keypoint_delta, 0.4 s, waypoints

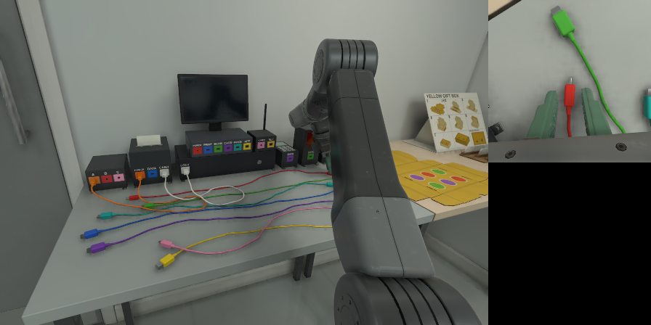R 335 368 847, 34 94 -3, -10 0 -100, 26. Base. Camera 1195, 1 39 92, 100 -3 0

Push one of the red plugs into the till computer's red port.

R500511498501500503502501503 B501500499
